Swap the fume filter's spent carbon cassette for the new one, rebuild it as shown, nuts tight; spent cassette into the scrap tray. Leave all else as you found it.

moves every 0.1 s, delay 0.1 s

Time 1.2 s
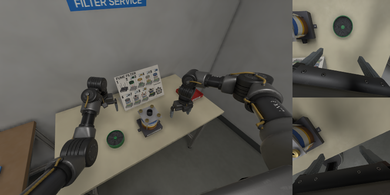C544 R556661373500600500597500524110e599571337 L438645368500600500403500477110e438614294

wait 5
R500493500e501492501
R500486500e500484503
R500476500e502476503
R500473499e502474502
R500475499e502477501
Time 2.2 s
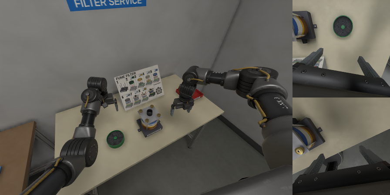C544 R556654373500600500597500524110e599565337 L438645368500600500403500477110e438613294

R500481500e500482502
R500490500
R500496500
hold
hold
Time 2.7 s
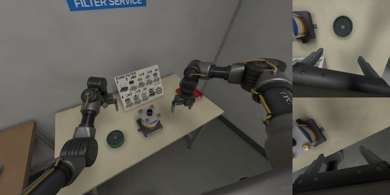C544 R556648373500600500597500524110e600558338 L438645368500600500403500477110e438614294

hold
B500500498
B500500492
B500500482
B500500471
R503500499 L502499500 B500500462
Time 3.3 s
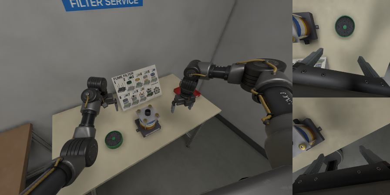C544 R556648373500600500597500524110e599558339 L439645368500600500403500477110e438614294

L503499500 B500500454
B500500446
B500500439
B500500433
R501500499 L501500500 B500500427
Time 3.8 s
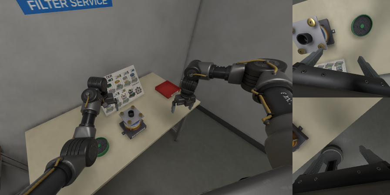C544 R556648373500600500597500524110e597558340 L439645368500600500403500477110e436613293

B500500423
B500500418
L501499499 B500500417
B500500415
R500499499 B500500416
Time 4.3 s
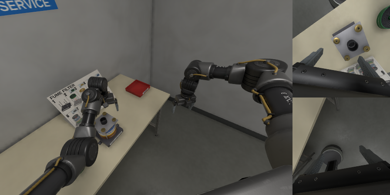C544 R557648373500600500597500524110e596558340 L439645368500600500403500477110e436613292

B500500418
B500500420
B500500423
B500500429
R499499500 B500500434
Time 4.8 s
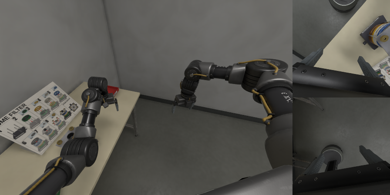C544 R557648373500600500597500524110e597558340 L439645368500600500403500477110e436613293

B500500441
R498499500 L498500499 B500500447
B500500456
B500500465
R498500500 B500500474
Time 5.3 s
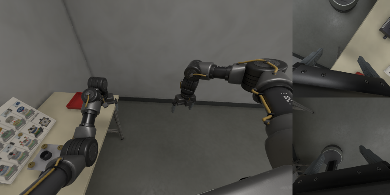C544 R556648373500600500597500524110e598558339 L439645368500600500403500477110e437614294

L498500500 B500500483
R497500500 L497500499
B506500499
B517500501
B530500501
